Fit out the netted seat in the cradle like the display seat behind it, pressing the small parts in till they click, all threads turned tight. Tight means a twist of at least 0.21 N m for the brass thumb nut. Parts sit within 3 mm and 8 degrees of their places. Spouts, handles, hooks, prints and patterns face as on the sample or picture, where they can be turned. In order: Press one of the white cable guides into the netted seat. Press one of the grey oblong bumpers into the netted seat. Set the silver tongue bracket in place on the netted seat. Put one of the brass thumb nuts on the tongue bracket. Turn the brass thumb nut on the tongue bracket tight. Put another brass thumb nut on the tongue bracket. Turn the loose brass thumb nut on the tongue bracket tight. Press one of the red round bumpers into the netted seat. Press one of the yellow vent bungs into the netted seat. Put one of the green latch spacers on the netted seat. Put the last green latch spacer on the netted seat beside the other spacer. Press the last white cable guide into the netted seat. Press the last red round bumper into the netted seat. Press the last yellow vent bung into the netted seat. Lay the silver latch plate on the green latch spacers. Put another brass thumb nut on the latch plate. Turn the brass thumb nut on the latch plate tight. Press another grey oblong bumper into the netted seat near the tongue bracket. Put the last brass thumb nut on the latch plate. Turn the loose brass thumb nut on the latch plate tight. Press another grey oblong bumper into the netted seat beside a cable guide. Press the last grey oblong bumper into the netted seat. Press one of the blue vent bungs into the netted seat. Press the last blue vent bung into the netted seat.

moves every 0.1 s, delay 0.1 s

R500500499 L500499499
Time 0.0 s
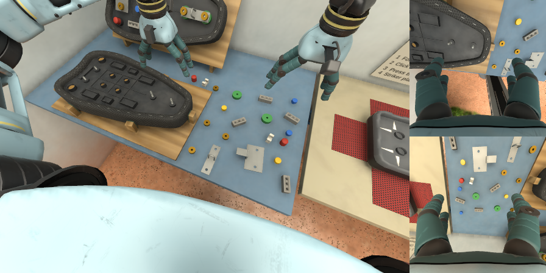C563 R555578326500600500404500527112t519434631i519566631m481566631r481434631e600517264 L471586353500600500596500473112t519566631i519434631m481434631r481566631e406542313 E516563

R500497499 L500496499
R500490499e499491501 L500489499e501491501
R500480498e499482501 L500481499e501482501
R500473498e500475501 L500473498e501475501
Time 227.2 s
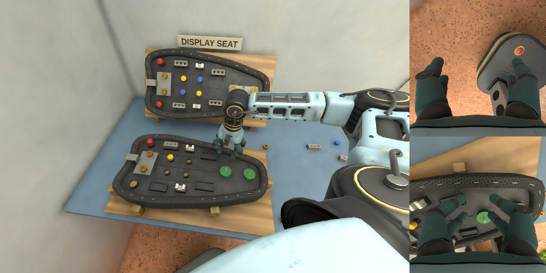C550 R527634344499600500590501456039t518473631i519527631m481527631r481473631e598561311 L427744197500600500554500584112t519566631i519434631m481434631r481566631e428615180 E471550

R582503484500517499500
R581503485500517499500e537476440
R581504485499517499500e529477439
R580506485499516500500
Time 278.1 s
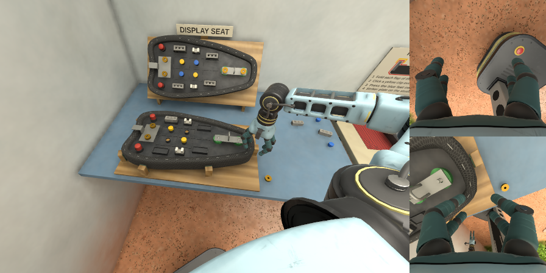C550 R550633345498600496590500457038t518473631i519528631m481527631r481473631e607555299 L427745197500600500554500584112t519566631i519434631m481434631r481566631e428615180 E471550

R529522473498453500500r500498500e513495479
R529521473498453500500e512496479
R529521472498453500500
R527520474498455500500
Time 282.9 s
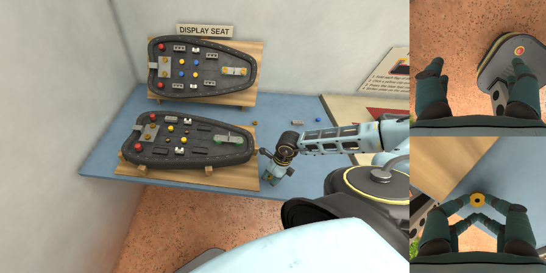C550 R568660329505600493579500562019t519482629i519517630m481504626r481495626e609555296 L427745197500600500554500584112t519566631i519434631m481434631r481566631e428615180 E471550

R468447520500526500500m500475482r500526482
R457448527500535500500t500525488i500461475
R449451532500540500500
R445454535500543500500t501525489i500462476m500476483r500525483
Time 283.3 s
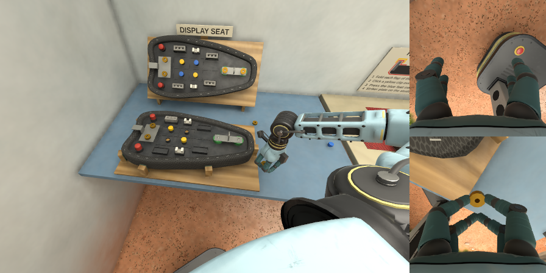C550 R559646336503600492592500538019t518482629i519517630m481504626r481495626e609554296 L427745197500600500554500584112t519566631i519434631m481434631r481566631e428615181 E471550

R442457536500544500500
R441460537500544500500
R440463537500543500500t500524489m500476484r500524484e465506542
R438469538500543500500i500463477m500477484
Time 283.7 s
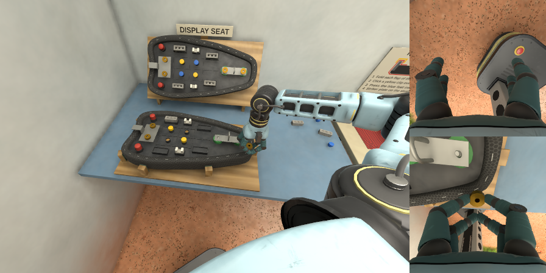C550 R540632348499600492599500490019t519482630i519517630m481504626r481494626e602558307 L427745197500600500554500584112t519566631i519434631m481434631r481566631e428615180 E471550

R436478539500543500500
R439491538501541500500t500523490i500463478m500477485r500523485
R445503534501537500500
R458514526501529501500
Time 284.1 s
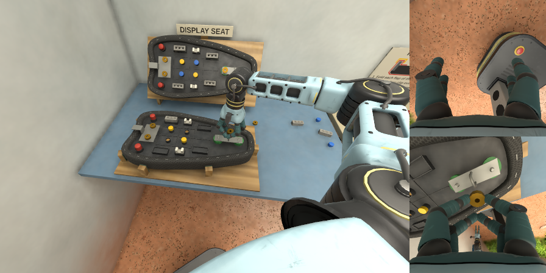C550 R518626362496600492581499441019t519482630i519517630m481504626r481494626e583561323 L427745197500600500554500584112t519566631i519434631m481434631r481566631e428615180 E471550

R473523515501518501500
R487525507
R495522502i500464479m500478485r500522485
R499515500
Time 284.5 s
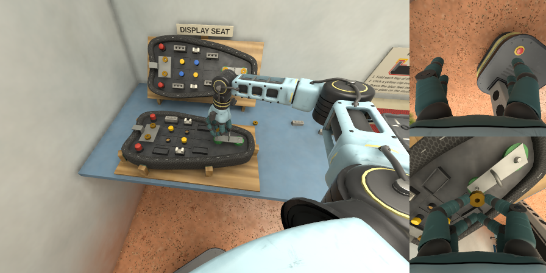C550 R511633366494600493571499429019t519482630i519517630m481504626r481494626e576564327 L427745197500600500554500584112t519566631i519434631m481434631r481566631e428615180 E471550

R501509500
hold
Rt500522490i500465479m500479486r500522486
R500500499
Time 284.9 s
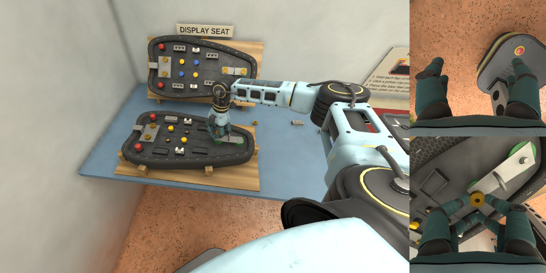C550 R511636366494600494571500429019t519482630i519517630m481504626r481494626e576565327 L427745197500600500554500584112t519566631i519434631m481434631r481566631e428615180 E471550

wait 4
R501499498
hold
hold
hold
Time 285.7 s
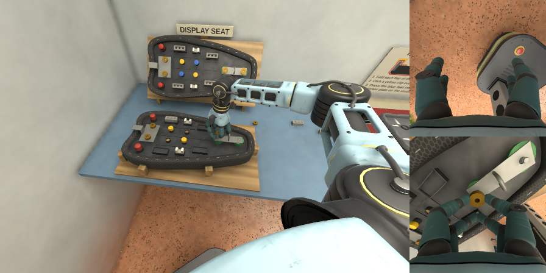C550 R511636366494600494571500430020t519482630i519517630m481504626r481494626e576565327 L427745197500600500554500584112t519566631i519434631m481434631r481566631e428615180 E471550

hold
R501500498
R501501498
R501503498
R500505498
R500506499
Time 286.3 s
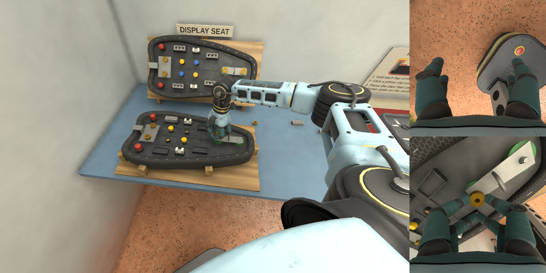C550 R511637366494600494571500430020t519482630i519517630m481504626r481494626e576565327 L427745197500600500554500584112t519566631i519434631m481434631r481566631e428615180 E471550

R500506499
R500506499
R500506499i500464478m500478485
hold
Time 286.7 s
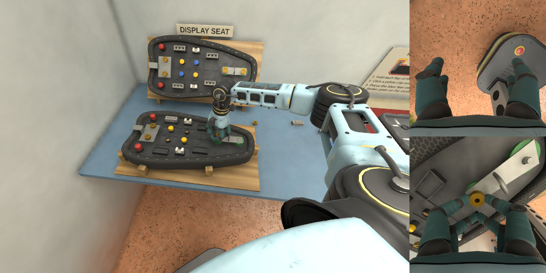C550 R511639366494600494571500430019t519481630i519517630m481504626r481494626e576566327 L427745197500600500554500584112t519566631i519434631m481434631r481566631e428615180 E471550

R501502498
hold
hold
R499499500500517500500t500522491i500467480m500480487r500521487
R497499503500535500500t500519493i500470484m500484490r500517490
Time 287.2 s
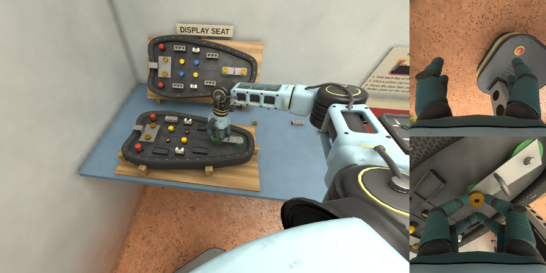C550 R511640366494600494570500429019t519481630i519516630m481504626r481494626e576566326 L427745197500600500554500584112t519566631i519434631m481434631r481566631e428615180 E471550

R496499505500553500500t500517494i500473486m500486492r500515492
R496499507500564500500t500516495i500475488m500488494r500513494e500499500
R498499509500569500500t500515495i500477489m500490494r500511494e499498501
R500499510500572500500t500513496i500479490m500491495r500510495
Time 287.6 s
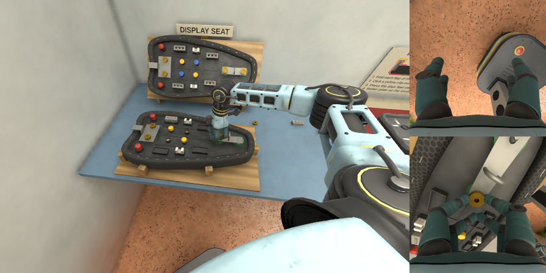C550 R510640368492600498520500402020t518481630i519517630m481505627r481494627e575566327 L427745197500600500554500584112t519566631i519434631m481434631r481566631e428615180 E471550

R502500510500573500500t500512497i500481492m500493497r500507497
R504500509500572500500t500510497i500483493m500495497r500505497
R505500507500567500500t500509497i500484493m500496498r500504498
R505500506500556500500t500506498i500488496m500498499r500502499
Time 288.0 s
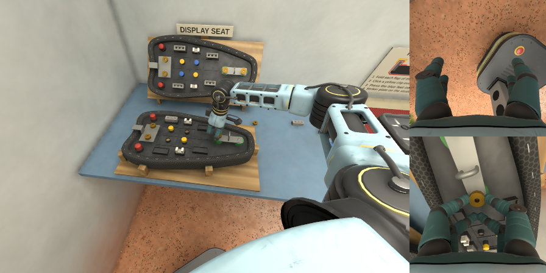C550 R511639372493600504443500418021t518481631i519517630m481505627r481493627e575567327 L427745197500600500554500584112t519566631i519434631m481434631r481566631e428615180 E471550

R502500502500524500500t500502500i500496499m500499500r500501500
R499499498500488500500t500499500i500501500m500501500r500499500
R496500495500457500500t500497500i500503500m500503500r500497500
R495500492500440500500t500495500i500504500m500505500r500495500
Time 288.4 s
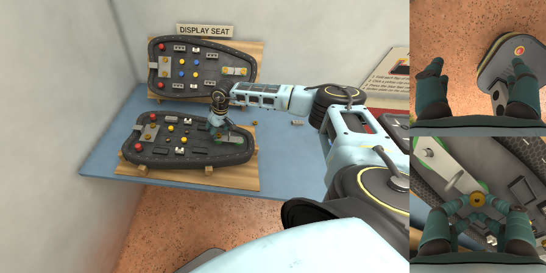C550 R511639373495600506423500436023t518480631i519519631m481506627r481492628e575567327 L427745197500600500554500584112t519566631i519434631m481434631r481566631e428615180 E471550

R496500490501432500500t500494500i500506500m500513502r500488502e501497500
R498499489500429501500i500506500m500514503r500487503e500495501
R500499489500428501500t501500500i500502500m500512503r500489503
R502499489500428500500t501504500i500496500m500501502r500499502
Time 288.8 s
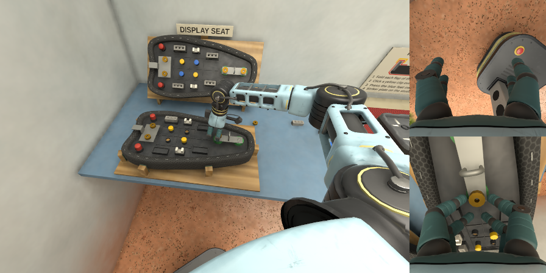C550 R510640370492600501483500401035t518474631i519525631m481516629r481483629e575566327 L427745197500600500554500584112t519566631i519434631m481434631r481566631e428615180 E471550

R503499490500433500500i500496500m500498501
R503499492500444500500t500504500i500496500
R501499496500476500500t500504500i500496500
R499499500500512500500t500504500i500496500
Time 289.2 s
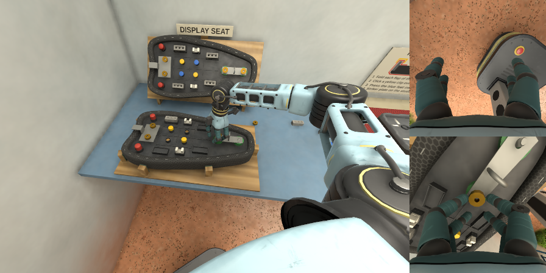C550 R510639367493600495555500417028t519478631i519522631m481519631r481481631e575566327 L427745197500600500554500584112t519566631i519434631m481434631r481566631e428615180 E471550

R498500504500543500500t500508497i500487496m500487495r500514495
R498500507500560500500t500518492i500473487m500472486r500529485
R499500509500568500500t500524489i500466481m500466480r500535479
R501499509500571500500t500521491i500470484m500478487r500522487
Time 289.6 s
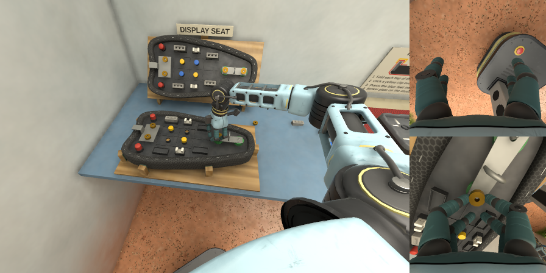C550 R510640368492600498520500402020t519481630i519517630m481506626r481495626e575567327 L427745197500600500554500584112t519566631i519434631m481434631r481566631e428615180 E471550

R503499509501573500500t500520492i500471486m500482490r500518490e499498501
R505499508501572500500t500518493i500474488m500484492r500516492
R506499507501567500500t500516494i500476489m500486493r500514493
R506499505500556500500t500512496i500483493m500490495r500510495
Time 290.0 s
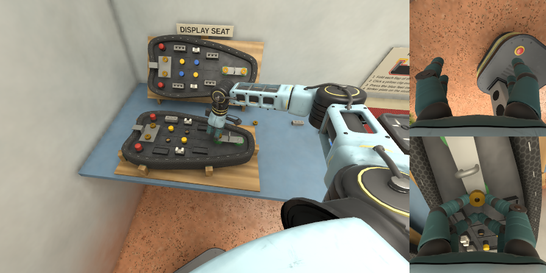C550 R510640371493600505443500418020t519481630i519517630m481506627r481495627e575566326 L427745197500600500554500584112t519566631i519434631m481434631r481566631e428615180 E471550

R503499501500524500500t500504499i500494498m500497498r500503498
R500499497500488500500t500499500i500501500m500501500r500499500
R497499493500457500500t500497500i500503500m500503500r500497500
R496499491500440500500t500495500i500504500m500504500r500496500
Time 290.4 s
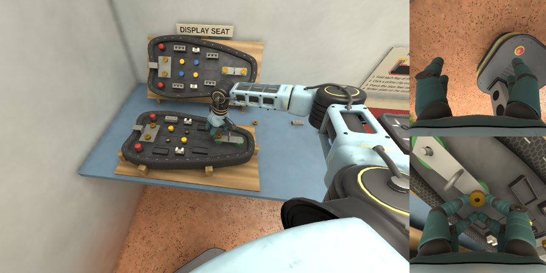C550 R511640372494600506427500432023t518480630i519519630m481507627r481493627e575567326 L427745197500600500554500584112t519566631i519434631m481434631r481566631e428615180 E471550

R496499490500432500500t500494500i500505500m500512502r500487502
R497499490500429500500t500495501m500513503r500486503
R499499489500428500500t500500501m500512503r500488503
R501499489500428501500t500504500i500496500m500502502r500498502e498496502
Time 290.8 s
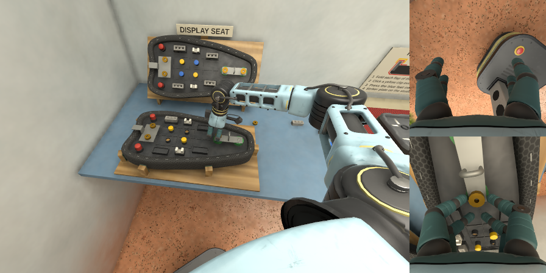C550 R510640369492600500493500400034t518474631i519524630m481518629r481482629e575567327 L427745197500600500554500584112t519566631i519434631m481434631r481566631e428615180 E471550

R503499490500433501500t500505500i500496500
R504499492500444501500t500505500i500496501m500497501
R502500496500477500500t500504500i500496500
R499500501500512500500t500503499i500495499m500495499r500505499
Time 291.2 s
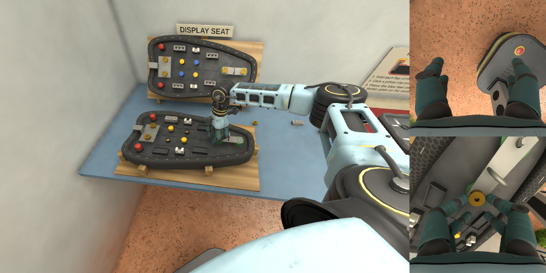C550 R510640367493600495555500417026t518478631i519521631m481519631r481481631e575566327 L427745197500600500554500584112t519566631i519434631m481434631r481566631e428615180 E471550

R497500505500542500500t500513495i500480492m500480491r500520491
R497499507500560500500t500521490i500469484m500469483r500531483
R499499508500568500500i500470484
R501499509500572500500t500520492m500482490r500518490
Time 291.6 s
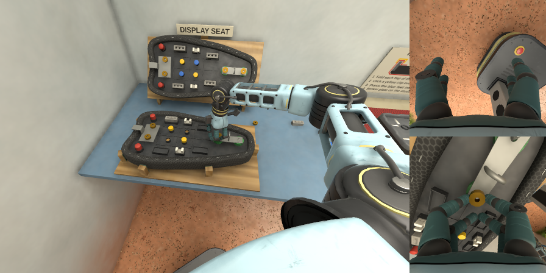C550 R510640368492600498520500402020t518481630i519517630m481505626r481495626e575567327 L427745197500600500554500584112t519566631i519434631m481434631r481566631e428615180 E471550

R503499509500573500500t500519493i500472486m500484492r500516492
R505499508501572500500t500518493i500473487m500485492
R506499507501567500500t500517494i500474488m500486493r500514493e499498501
R506499505500556500500t500512496i500481492m500490495r500510495
